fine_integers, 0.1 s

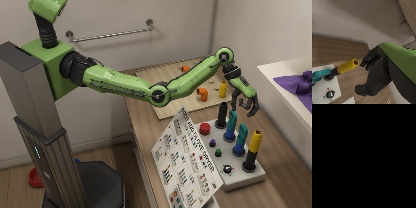R 328 -773 352, -26 -8 -96, 12 -99 5, 46, tips 15 17 124, 24 77 126, 7 77 125, -10 40 66. Base. Camera -558 -1097 1187, 57 48 -67, 64 -77 -2
32829,-77311,35175,30435,1696,-4145,4562,1466,1658,12439,2409,7747,12551,656,7693,12519,-1003,4032,6594,0,0,0

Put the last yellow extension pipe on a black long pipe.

36787,-74598,33342,30538,2781,-4201,4587,1473,1634,12440,2408,7760,12551,654,7698,12515,-1001,4047,6636,-15,0,3
